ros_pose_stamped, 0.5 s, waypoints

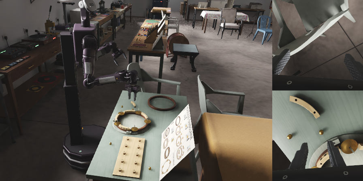R 384 -360 109, -1 0 -100, 74 -67 -1, 38. L 399 319 195, 46 13 -88, -78 -41 -47, 110. Base. Camera 62 -1893 973, 20 87 -45, 98 -21 3
right_pose: {position: {x: 0.3835, y: -0.3601, z: 0.1094}, orientation: {x: -0.914, y: -0.405, z: 0.003, w: 0.002}}
right_gripper: {position: 0.0383}
left_pose: {position: {x: 0.3993, y: 0.3194, z: 0.1947}, orientation: {x: -0.823, y: 0.513, z: -0.164, w: 0.184}}
left_gripper: {position: 0.1100}
base: {forward: 0.0000, left: 0.0000, turn_left: 0.000}

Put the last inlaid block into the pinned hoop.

right_pose: {position: {x: 0.4106, y: -0.3045, z: 0.0944}, orientation: {x: -0.726, y: -0.688, z: 0.000, w: 0.001}}
left_pose: {position: {x: 0.3991, y: 0.3193, z: 0.1946}, orientation: {x: -0.822, y: 0.513, z: -0.163, w: 0.184}}
base: {forward: 0.0000, left: -0.0002, turn_left: 0.000}
